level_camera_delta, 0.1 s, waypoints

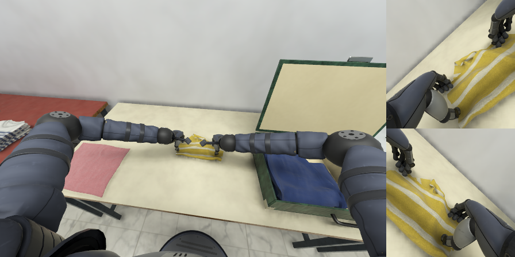R 125 597 434, -2 100 3, -1 -3 100, 45, tips 15 17 124, 21 77 126, 4 77 125, -12 77 122, -27 79 109. L -77 598 462, 3 100 1, -26 2 -96, 50, tips 14 -14 124, 21 -79 126, 4 -79 126, -12 -80 122, -27 -82 109. Base. Head 10 45. Camera 614, 0 71 71, 100 0 0

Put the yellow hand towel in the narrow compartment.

R500501500500499500493t500507499i500495499m500498499r500493500l500493500 L499503500500501500494t501494500i500503500m500502500r500507500l500507500 B500500501 E501503
